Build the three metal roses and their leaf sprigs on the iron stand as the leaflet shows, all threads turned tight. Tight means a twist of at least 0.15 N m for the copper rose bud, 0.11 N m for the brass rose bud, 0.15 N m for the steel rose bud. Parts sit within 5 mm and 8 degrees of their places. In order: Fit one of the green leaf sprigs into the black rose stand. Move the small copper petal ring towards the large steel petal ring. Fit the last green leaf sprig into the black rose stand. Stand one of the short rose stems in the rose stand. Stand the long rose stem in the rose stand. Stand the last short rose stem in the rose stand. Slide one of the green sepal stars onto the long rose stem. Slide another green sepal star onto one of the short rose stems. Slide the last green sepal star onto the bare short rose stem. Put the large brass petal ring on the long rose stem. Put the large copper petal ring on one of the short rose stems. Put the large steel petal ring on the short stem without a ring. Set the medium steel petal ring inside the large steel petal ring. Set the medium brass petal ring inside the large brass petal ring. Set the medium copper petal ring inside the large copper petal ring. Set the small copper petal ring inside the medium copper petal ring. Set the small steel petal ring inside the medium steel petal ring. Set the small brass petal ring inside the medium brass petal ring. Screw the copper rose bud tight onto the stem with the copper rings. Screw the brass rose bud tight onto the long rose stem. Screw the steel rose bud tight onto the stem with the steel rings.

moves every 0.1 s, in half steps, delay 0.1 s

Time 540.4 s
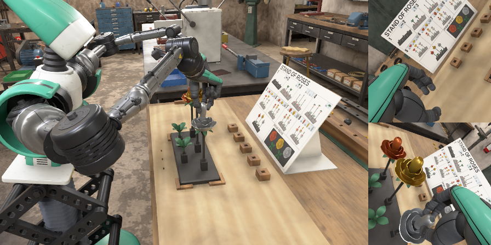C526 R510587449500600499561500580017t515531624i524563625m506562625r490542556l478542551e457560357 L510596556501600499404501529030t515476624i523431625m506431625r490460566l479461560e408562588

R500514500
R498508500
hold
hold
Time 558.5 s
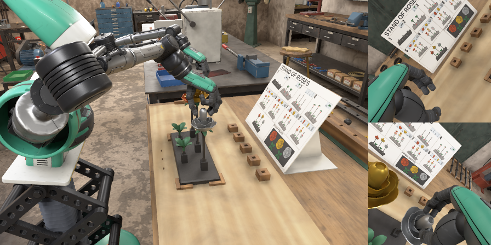C526 R510589449500600498595500531029t514525624i524568625m506569626r490540565l478539559e452539363 L510596556501600499404501529030t515476624i523431625m506431625r490460566l479461560e408563588

R500500498500394500500
R502498498500394500500
R502500498502394502500
R502502498502394502500
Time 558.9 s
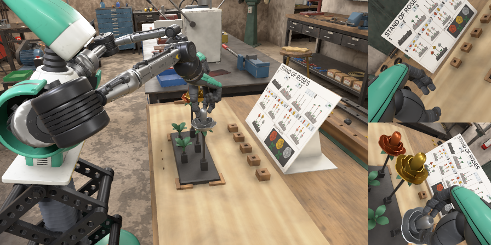C526 R510589449501600498548502588029t514525624i524568625m506569626r490540566l479539559e453549358 L510595556501600499404501529030t515476624i523431625m506431625r490460566l479461560e408563588

R502502500502392502500e547530533
R500500502500392502500
R498498502500392504500
R498500502500392504500e560512577
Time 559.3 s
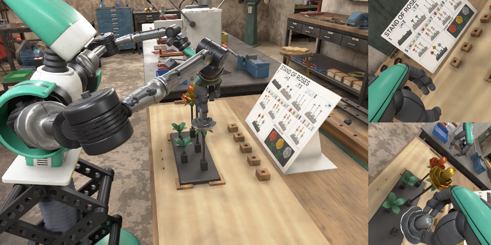C526 R510589449502600498474502596029t514525624i524568625m506569626r490540566l479539559e463555366 L510596556501600499404501529030t515476624i523431625m506431625r490460566l479461560e408563588

R500500502500392504500
R500500502498398502500
R498500502498430502500
Re511496529
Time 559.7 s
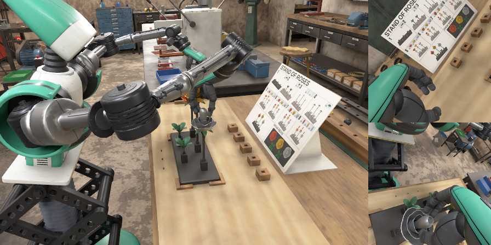C526 R510589449501600499420501559029t514525624i524568625m506569626r490540566l479539559e472557382 L510596556501600499404501529030t515476624i523431625m506431625r490460566l479461560e408563588

hold
R498500498500500502500
hold
hold
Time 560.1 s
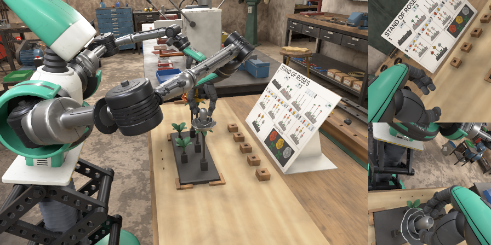C526 R510590449500600499418501557029t514525624i524568625m506569626r490540566l479539559e473556383 L510595556501600499404501529030t515476624i523431625m506431625r490460566l479461560e408563588

hold
hold
R500498502t501505500i500496500m501494499
R502498504500502500500
R502498502500504500500i500496500m500495500
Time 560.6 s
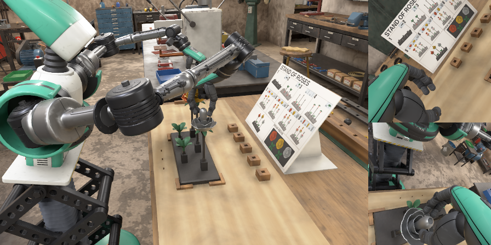C526 R510589449500600499418501557024t515527624i524566625m506566625r490540566l479539559e473556384 L510596556501600499404501529030t515476624i523431625m506431625r490460566l479461560e408563588

R500500500500506500500t500504500i500496500m500496500
R498500498500512500500t500501500i500496500
R496500496500524500500t501512497i499495499m500495498r500500499l500500499
R498500496500556500500t503526490i498490496m499490495r500500497l500500497
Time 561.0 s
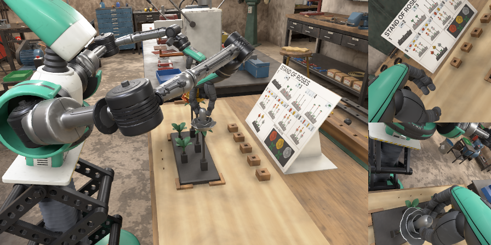C526 R510589450500600499422501563019t515529625i524563625m507562625r490540566l479539559e472556381 L510596556501600499404501529030t515476624i523431625m506431625r490460566l479461560e408563588

R500500498500586500500t504530488i497488495m499488494e460494423
R498498498502604498500t504525490i498489496m499489495r500500497l500500497
R498498498502608498500t504525491i498487496m500488495r500500497e439484419
R498498500502608500500t504524491l501501498
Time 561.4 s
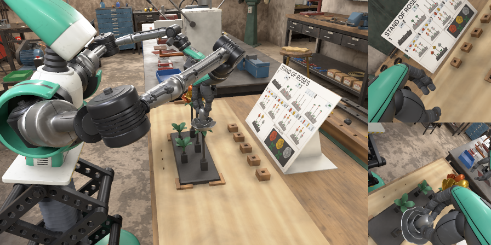C526 R510590449501600498472502596015t514532624i524563625m506561625r491540562l479540556e462555365 L510596556501600499404501529030t515476624i523431625m506431625r490460566l479461560e408563588

R500498502502608500500t504523491i498488496m500489495r499500497l501501498
R498498502502608500500t504521493i497489497m499490496l500501498e450466464
R498498500502608498500t504519494i497490497m499491497r500501497l500500498
R498500500500606498500t504518494l500500498
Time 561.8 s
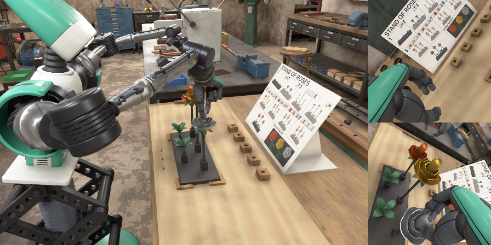C526 R510590449499600499547501589016t514532624i524563625m506561625r490540559l479541553e453548357 L510595556501600499404501529030t515476624i523431625m506431625r490460566l479461560e408563588

R500500502500604498500t503516495i499491497m500493497r500501498l500501498e484442520
R500500502500606500500t503515495i499492497m500494497r499501499
R500500500500608500500
R500500498500608500500t502514496r500502499
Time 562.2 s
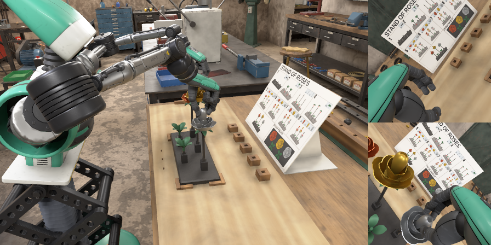C526 R510590449500600500594500533016t515531624i524563625m506561625r490542557l478542551e451537364 L510596556501600499404501529030t515476624i523431625m506431625r490460566l479461560e408563588

R502500500498608498500t503517494i498491497m500493497e531456584
R502500500498610500500t503519494i498490497m500492497
R500500500498610500500t503520493
R500500500498610500500i498489497e527472604
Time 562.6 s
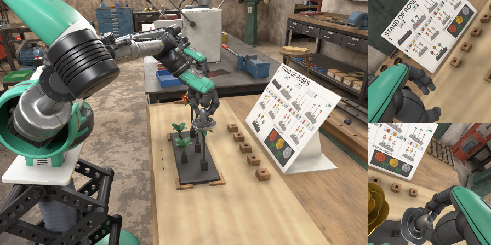C526 R510590449500600500591500458016t515532624i524563625m506561625r490543556l478542551e457529381 L510596556501600499404501529030t515476624i523431625m506431625r490460566l479461560e408563588

R500500500498608500500e518474607
R500500500498608502500
R500500500500610502500e523504587
R500500500500610502500t503518494i498490497
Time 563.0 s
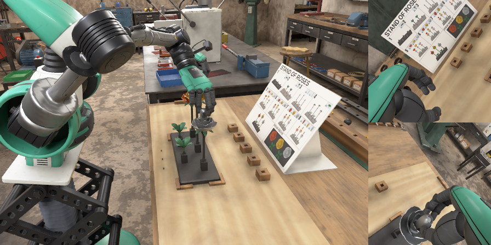C526 R510590449501600499537499407016t515532624i524563625m506561625r490543556l478542551e461527401 L510596556501600499404501529030t515476624i523431625m506431625r490460566l479461560e408563588

R498500500500604500500
R498500498500568500500
R500498498500528500500
Rt503517495m500493497
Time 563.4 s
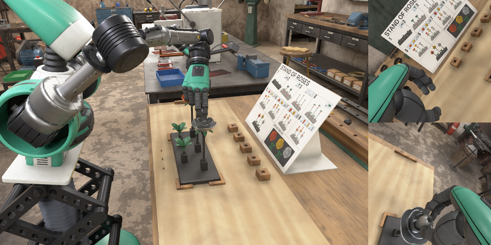C526 R510590449501600499478499402016t515531624i523563625m506561625r490543556l478542551e465530408 L510596556501600499404501529030t515476624i523431625m506431625r490460566l479461560e408563588

hold
Rt502513496i499492498m500495498
R498500500500498502500t501505498i500497499m500498499
R498500500500496500500t500500499i500501500m500501500
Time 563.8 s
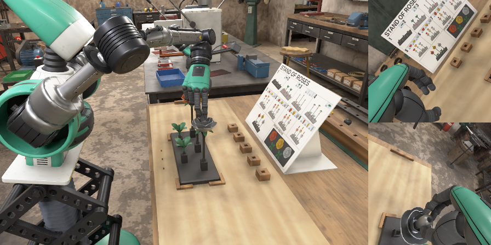C526 R510589449501600499478499402017t515531624i524563625m506561625r490543556l478542551e465531408 L510596556501600499404501529030t515476624i523431625m506431625r490460566l479461560e408563588

R500500500500490500500t500499500
R500498500500480500500t500499500i499502500m500502500
R500498500500450500500t500498500i500502500m500503500e484482480
R500500500500416500500t500496500i500505500m500506500r500499501l500500501
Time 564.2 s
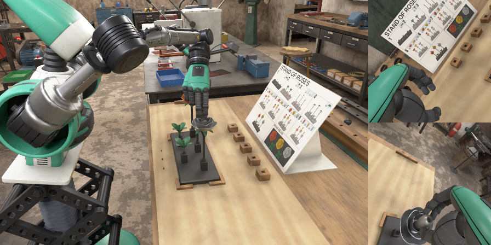C526 R510590449501600499496499400022t515528624i523565625m506564625r490543556l478542551e463529406 L510596556501600499404501529030t515476624i523431625m506431625r490460566l479461560e408563588

R498500498498398500500i500503500r500498504l500498504
R498498500500394500500r500499503l500499503e474484427
R500498500500394500500r500499506l501498505
R500498500500392498500l500500503
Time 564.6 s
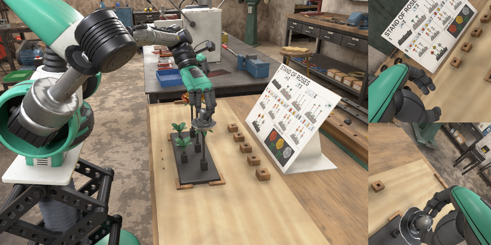C526 R510589449500600499565499424029t515525624i523569625m506569625r490541560l478540555e459526392 L510595556501600499404501529030t515476624i523431625m506431625r490460566l479461560e408563588

R500500500500392498500r500500503l500500503e473520400
R498498500500394500500r500500502l500500502
R498500500500394500500r500500502
R500500498500394500500e478556409
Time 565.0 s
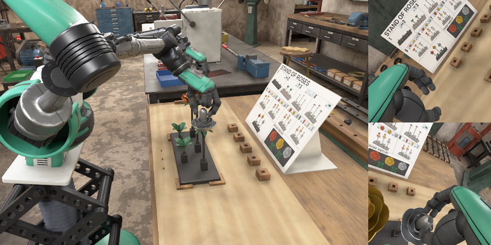C526 R510590449500600499599499490029t515525624i523569625m506569625r490541564l478540558e454533372 L510596556501600499404501529030t515476624i523431625m506431625r490460566l479461560e408563588

R500500498500392500500r500499501l501500501
R500500498502392500500r500499501
R500500500502394502500e495560453
R502500498502394502500
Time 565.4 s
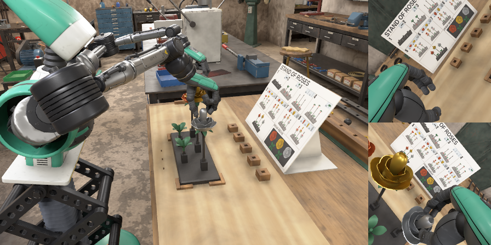C526 R510590449501600498579501562029t515525624i523569625m506569625r490540566l479539559e451545358 L510595556501600499404501529030t515476624i523431625m506431625r490460566l479461560e408563588

R502500500502394502500
R502502498502394502500e531540509
R502500500500392502500
R502500500500392502500
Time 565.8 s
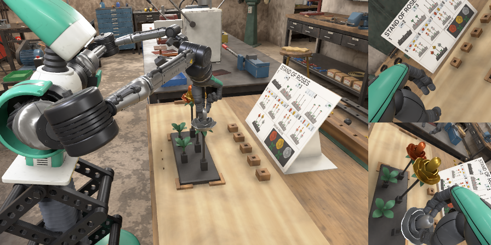C526 R510590449501600498514502599029t515525624i523569625m506569625r490540566l479539559e457553360 L510596556501600499404501529030t515476624i523431625m506431625r490460566l479461560e408563588

R500500502502392502500e559520563
R498500502502392504500
R498498502500392504500e557506589
R498500500498396504500
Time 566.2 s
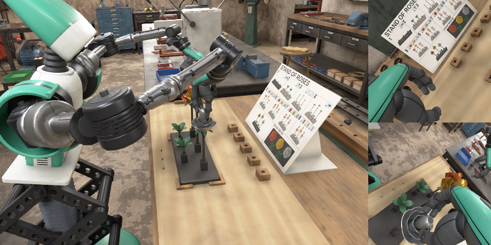C526 R510590449501600499441501581029t515525624i523569625m506569625r490540566l479539559e469556374 L510596556501600499404501529030t515476624i523431625m506431625r490460566l479461560e408563588

R498500502498430502500
R498502502500470502500
hold
hold
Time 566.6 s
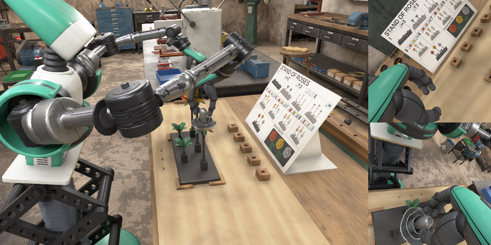C526 R510590449501600500419501559029t515525624i523569625m506569625r490540566l479539559e472557382 L510596556501600499404501529030t515476624i523431625m506431625r490460566l479461560e408563588

hold
hold
hold
R500500500
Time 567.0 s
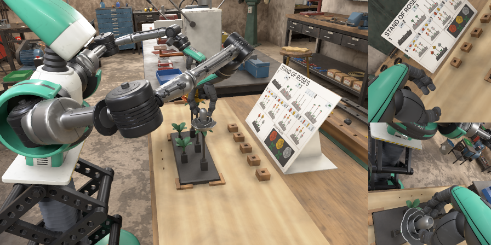C526 R510590449501600499419501559029t515525624i523569625m506569625r490540566l479539559e473557382 L510596556501600499404501529030t515476624i523431625m506431625r490460566l479461560e408563588

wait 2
Rt500504500i500495500m500496500
R500500502498502500500
R500500502500504500500t500504500i500494500m500496500
R500498500500506500500t500503500i500496500m500496500
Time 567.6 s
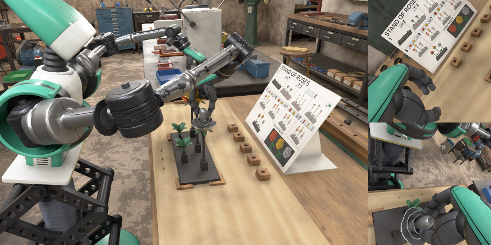C526 R510590449501600499420501560021t515528624i523564626m506565625r490540566l479539559e473557382 L510596556501600499404501529030t515476624i523431625m506431625r490460566l479461560e408563588

R500498498500512500500t500501500m500496500
R498498500500524500500t501511497i499494498m500496498r500500499l500500499
R498500500500554500500t503523492i498489496m500492496r500500497l500500497e473492449
R500500498500586500500t504526490i498487495m499490495
